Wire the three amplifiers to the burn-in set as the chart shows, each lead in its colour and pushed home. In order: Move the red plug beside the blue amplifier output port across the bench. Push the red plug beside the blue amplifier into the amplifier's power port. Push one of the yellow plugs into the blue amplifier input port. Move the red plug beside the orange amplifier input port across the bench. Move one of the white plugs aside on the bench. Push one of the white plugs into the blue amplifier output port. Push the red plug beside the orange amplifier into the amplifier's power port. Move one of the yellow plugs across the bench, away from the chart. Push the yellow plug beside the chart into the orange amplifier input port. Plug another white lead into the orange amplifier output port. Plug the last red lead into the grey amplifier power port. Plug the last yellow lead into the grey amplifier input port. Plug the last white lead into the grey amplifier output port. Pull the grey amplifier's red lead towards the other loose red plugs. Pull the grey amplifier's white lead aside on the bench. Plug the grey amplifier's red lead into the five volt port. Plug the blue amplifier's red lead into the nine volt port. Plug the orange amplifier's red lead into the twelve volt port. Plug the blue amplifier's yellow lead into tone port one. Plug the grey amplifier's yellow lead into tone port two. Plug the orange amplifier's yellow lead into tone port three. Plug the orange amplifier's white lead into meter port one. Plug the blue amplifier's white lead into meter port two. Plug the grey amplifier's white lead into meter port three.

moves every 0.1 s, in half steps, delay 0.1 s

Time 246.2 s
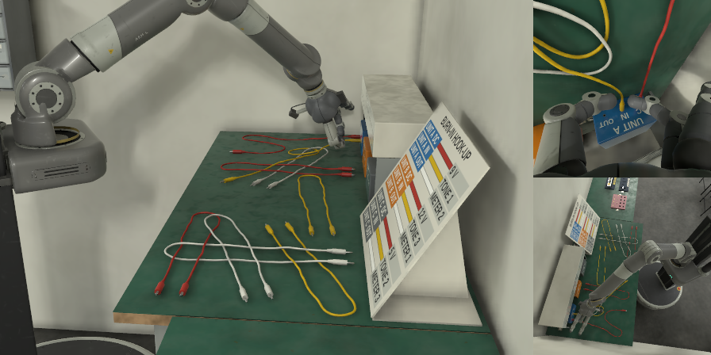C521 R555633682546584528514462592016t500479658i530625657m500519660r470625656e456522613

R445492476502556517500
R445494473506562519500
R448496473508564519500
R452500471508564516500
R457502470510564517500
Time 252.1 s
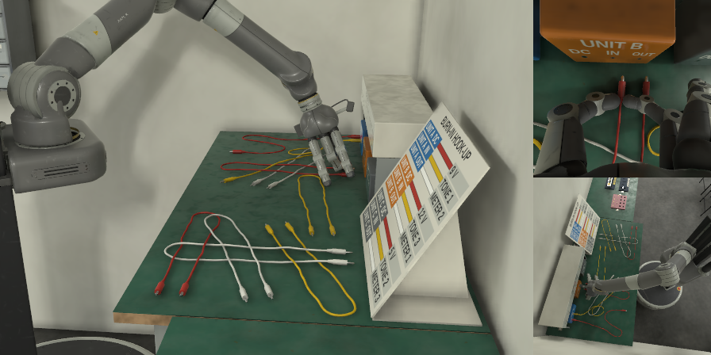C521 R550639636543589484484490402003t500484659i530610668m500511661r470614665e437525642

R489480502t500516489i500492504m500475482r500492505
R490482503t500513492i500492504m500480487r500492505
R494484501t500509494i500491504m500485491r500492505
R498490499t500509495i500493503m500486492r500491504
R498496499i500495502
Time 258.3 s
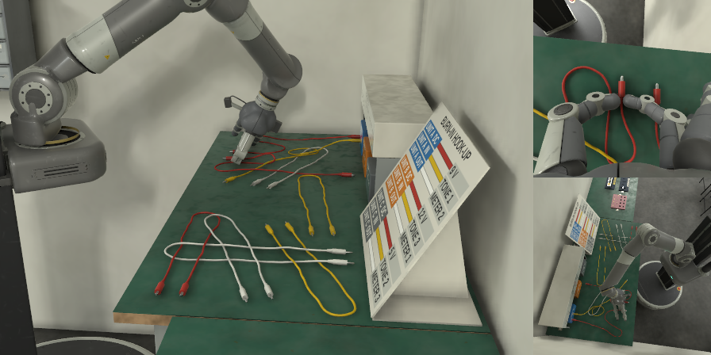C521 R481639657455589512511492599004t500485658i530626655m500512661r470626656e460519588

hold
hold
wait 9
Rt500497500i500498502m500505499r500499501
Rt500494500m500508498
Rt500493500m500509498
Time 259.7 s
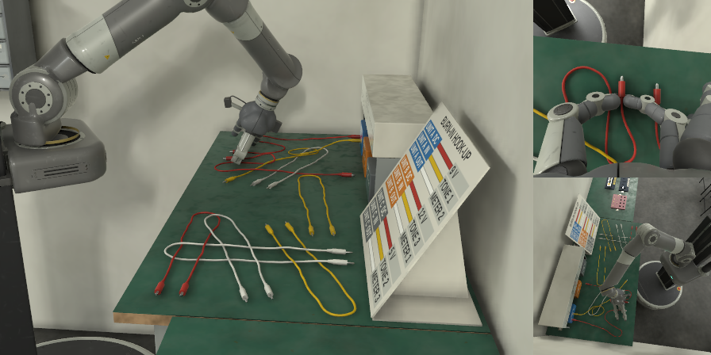C521 R481639657455589512511492599005t500484657i530625656m500513660r470625656e460519588

Rt500493501m500505500
R497500500t500494501m500501500
R484498501m500499501
R472492501t500496502
R463474502501502498500
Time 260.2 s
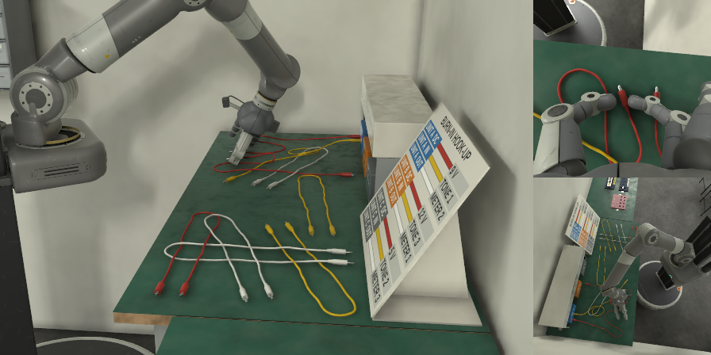C521 R478639658455589512511492599018t500478657i530624657m500519660r470625657e460518588

R466462499501508496500t500501501
R485468484498526489500t500503500
R507482468496544482500
R517492458492554477500
R519498454488560476500
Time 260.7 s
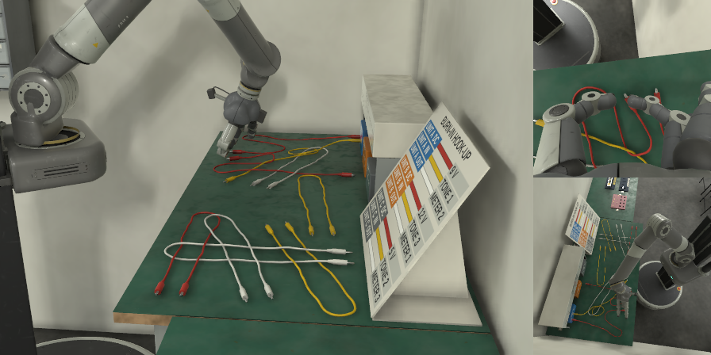C521 R475632653470593520534491594017t500479658i530624657m500519660r470625657e448505584

R518498456487560478500
R520500457484560478500
R521500456480560480500
R521500458479560482500
R523498460476560485500
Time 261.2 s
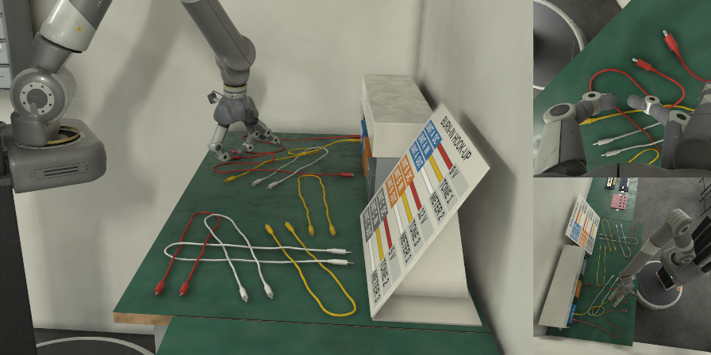C521 R481633641500599513580492560016t500479658i530624657m500519660r470625657e430492588

R523498460474560488500
R523498460473560490500
R524500461472558491500
R524500461471558496500
R527500460470560500500e528530546
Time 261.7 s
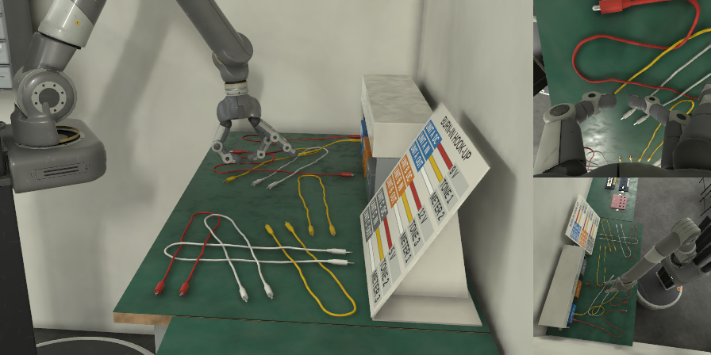C521 R488632629510599486599491508016t500479658i530624657m500519660r470625657e424491602

R527500460470560503500
R527500460471556506500
R524502465475548506500
R519502472481540508500
R515502476484532508500
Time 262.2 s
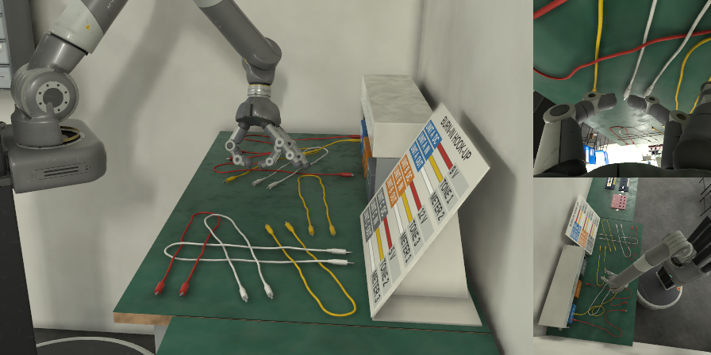C521 R494632618491592462590491458016t500479658i530624657m500519660r470625657e433500613

R513502482488524506500
R507500490495514504500
R502500494496506502500
R501500496497502500500
hold
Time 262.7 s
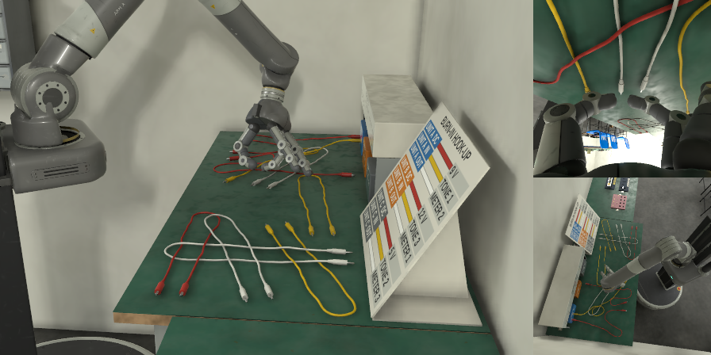C521 R496632614481589458582491444016t500479658i530624657m500519660r470625657e439506616

hold
hold
hold
R500506500
R500514497500498500500
R500522497
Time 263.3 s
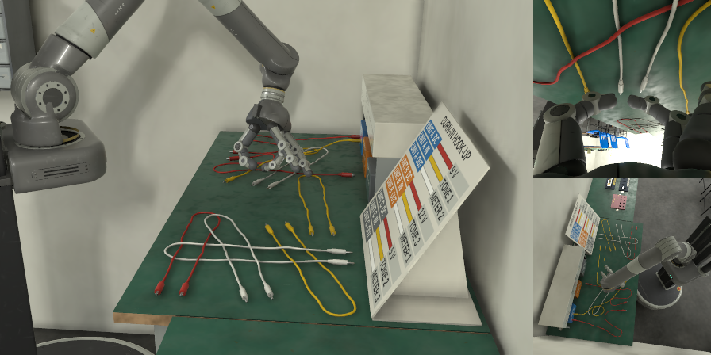C521 R496633614481589458582491444016t500479658i530624657m500519660r470625657e440507616

R501526498
R501522498
R500518500
R500512500
R500508500
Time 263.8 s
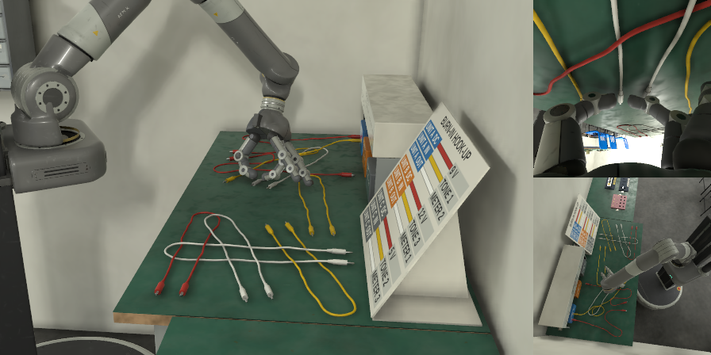C521 R496639613481589457583491445016t500479658i530624657m500519660r470625657e442509617

hold
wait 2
Rt500504500m500495500
hold
Rm500495500
Rt500504500m500495500
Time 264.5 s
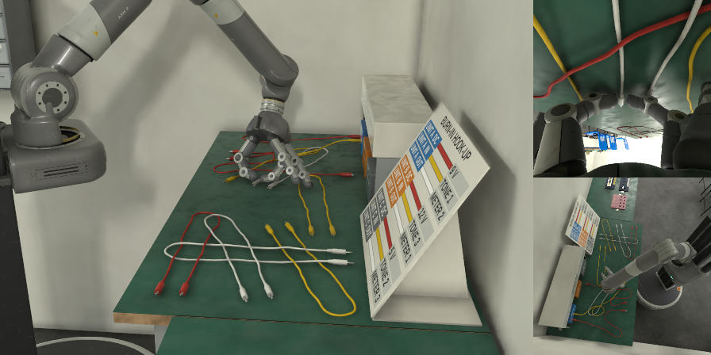C521 R496639614481589458583491445011t500481658i530624657m500515660r470625657e443510617

Rm500495500
Rt500504500m500495500
Rt500504500m500496500
Rt500502499m500495497r500499501
Rt500508495i500495504m500485490r500496504
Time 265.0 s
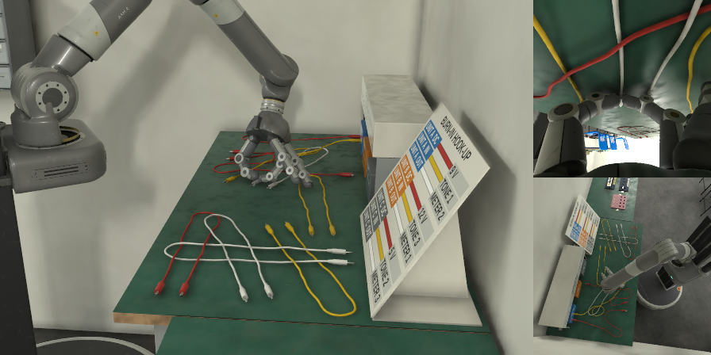C521 R496639614481589458583491445002t500485658i530624657m500510661r470625657e443510617

Rt500514491i500493506m500476483r500493506
R500500500t500516489i500492506m500474480r500491508
R502496501t500517489i500492506m500473480r500491507
R502492504t500516490i500492506m500475482r500493505
R504486508t500516489i500492505m500474481r500494504
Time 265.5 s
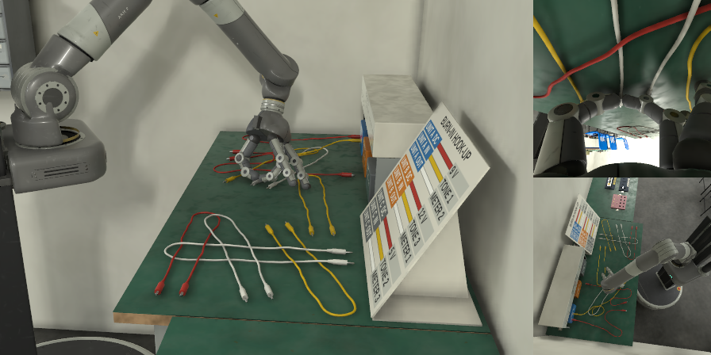C521 R497639614482589458583491445002t500485658i530617663m500510661r470615666e442510617

R507482510t500517488i500492505m500473480r500495504
R507480510t500514491i500492505m500477485r500493504
R504482508t500511493i500492505m500482489r500493504
R504484505t500508495i500492505m500486492
R503490502i500491504r500495502
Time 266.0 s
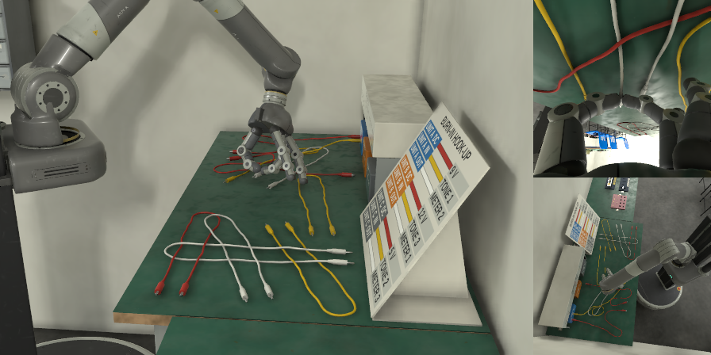C521 R498635616481589458583491445002t500485659i530605671m500510661r470604672e441509618

Ri500491504r500496502
Rr500496502
Ri500498502r500496502
hold
hold
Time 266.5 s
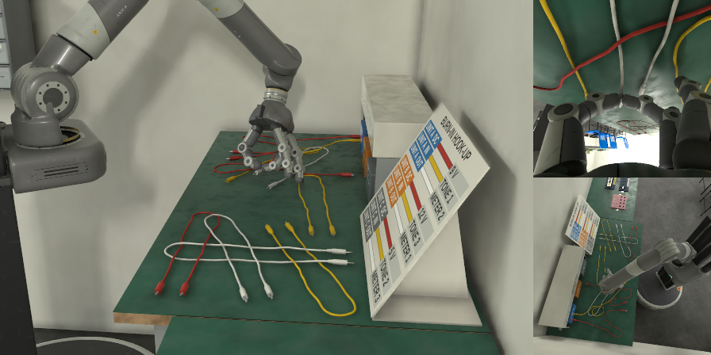C521 R498633616481589458583491445002t500485659i530594676m500510661r470598675e441508617

Ri500515492r500515491
Ri500516491
Ri500516491r500515490
Ri500515489r500515489
Ri500512490r500513490
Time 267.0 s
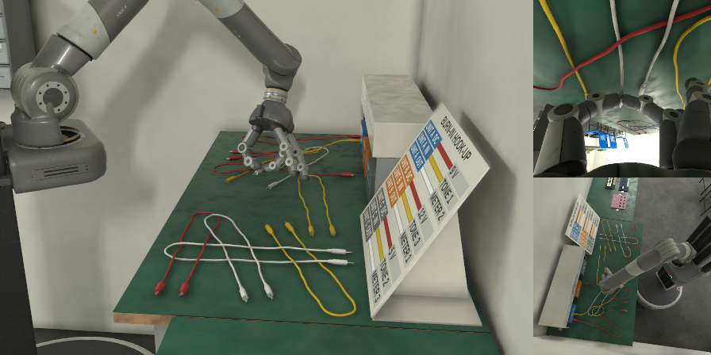C521 R498633616481589458583491445002t500485659i530611668m500510661r470611667e441508617

Ri500506495
Ri500506495r500506495
hold
hold
R493500490500502500500
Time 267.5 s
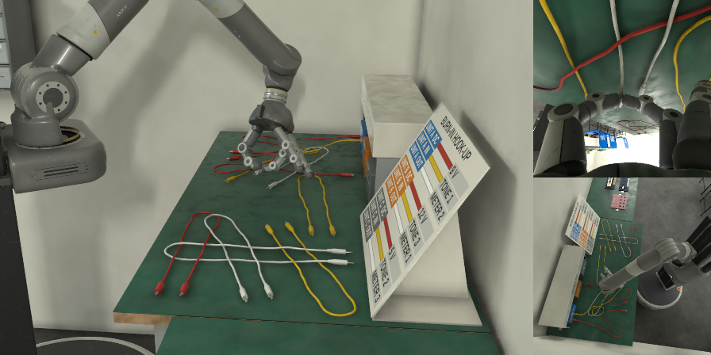C521 R498633616481589458583491445002t500485659i530620661m500510661r470625656e441508617

R484500481500508500500
R477500470500512500500
R473500462502516501500
R466500452500520500500
R461500443500524500500
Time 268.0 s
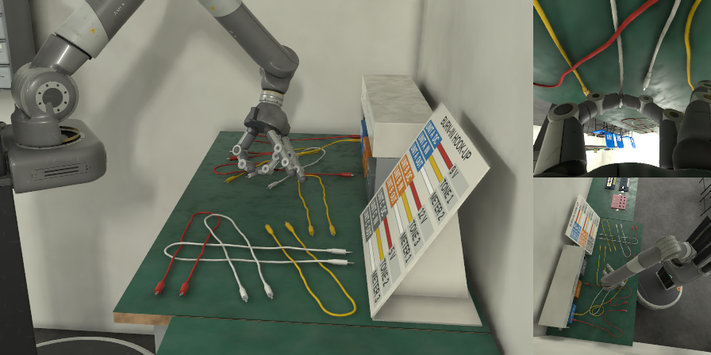C521 R494634610478589460578491438002t500485659i530620661m500510661r470626656e440506614

R451500436500528500500
R447500428500530500500
R449498432500530500500
R456500439500526500500
R464508451500520500500
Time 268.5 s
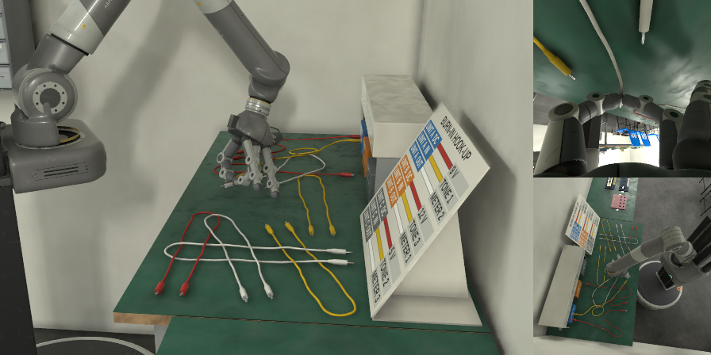C521 R480634592468589467559491419002t500485659i530620661m500510661r470626656e436499606

R473514462499516502500
R486520479499510502500
R493524492
R498518499500500500500
R500508500
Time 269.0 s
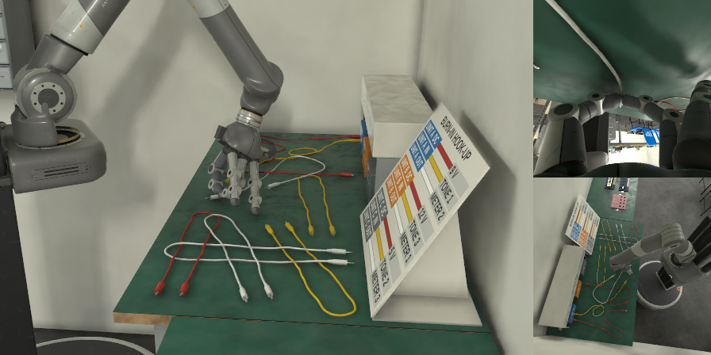C521 R474638584464589471548491413002t500485659i530620661m500510661r470626656e437499603

hold
hold
hold
Rt500504497m500493496
Rt500499500i500501500m500499500
Rt500498500i500501500m500501500
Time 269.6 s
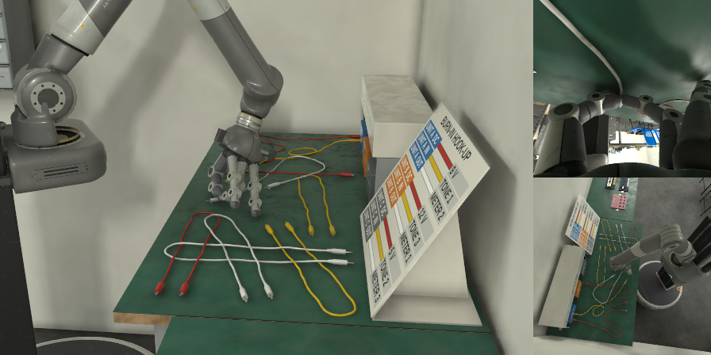C521 R474639584464589471548491413002t500485658i530620661m500510661r470626656e438500603

Rt500497500m500503500
Rt500496500m500505500
Rt500495500i500501499m500508500
R500502500t500497499i500503497m500506499r500499501
Re503500492
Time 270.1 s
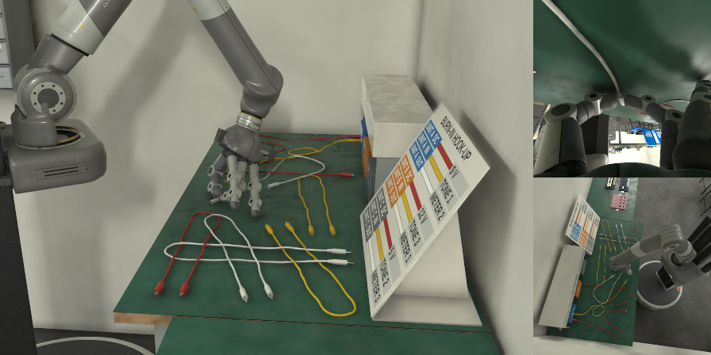C521 R474639584464589471548491413011t500480658i530620661m500515661r470626656e438500603

Ri500505496
Rt500501500i500503497
R494498498i500504496
R484496491
R474484485
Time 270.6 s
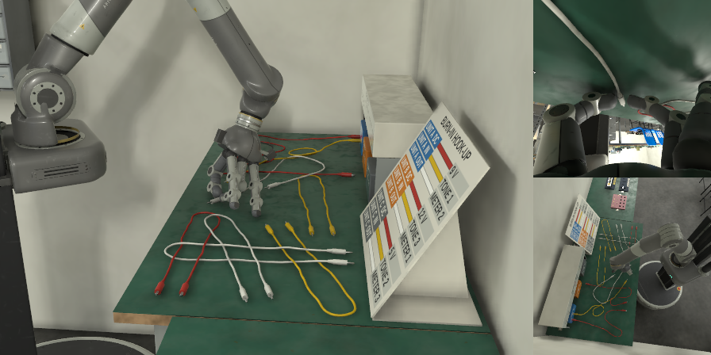C521 R473639584464589471548491413015t500480658i530623658m500518660r470625657e438500602

R468466483
R493462500500496500500
R538474529500492500500
R573488553499490502500
R589496562499488502500
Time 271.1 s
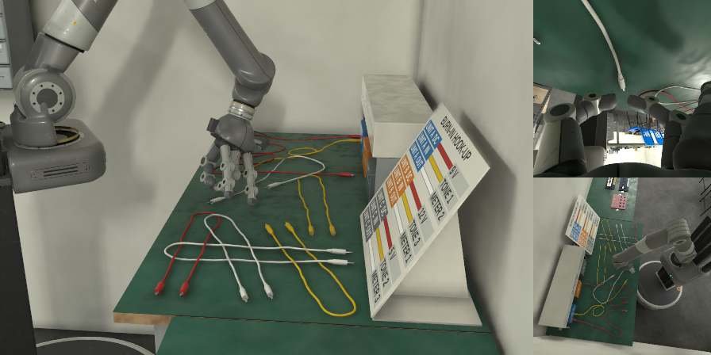C521 R472632584466589470551491414015t500480658i530625657m500518660r470625657e432495601

R589500565500486500500
R589502562500486500500
R584502558500488500500
R572502551500490500500
R556502539501492498500
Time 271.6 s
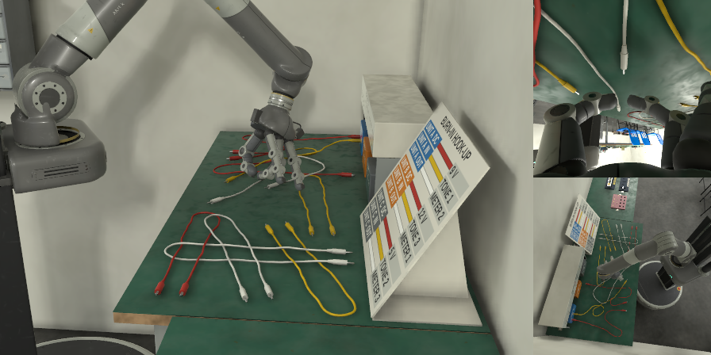C521 R497632601468588466561491421015t500480658i530625657m500518660r470625657e444507610

R543502530501494498500
R530500520
R519500512500496500500
R508500506
R503500502501500498500
